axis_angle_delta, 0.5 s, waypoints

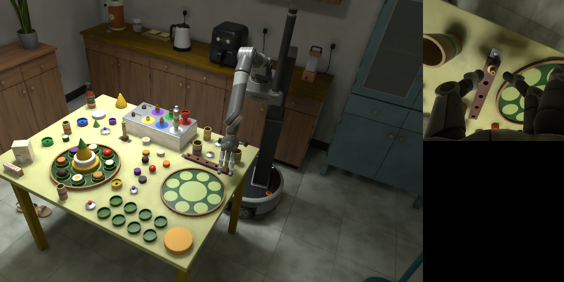R 122 676 929, 0 6 -100, -9 99 6, 40, tips 0 -33 176, 30 123 159, 0 31 178, -30 125 157. Base. Camera -55 2080 2133, 16 -78 -60, -96 -25 8

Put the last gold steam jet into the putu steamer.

position: 0.0 -0.1 -3.6; gripper: 2.7; thumb: 0.0 0.7 0.0; index: 0.0 0.2 -0.2; middle: 0.0 -0.7 0.1; ring: 0.0 0.0 0.1
base: 0.0 0.0 0.0
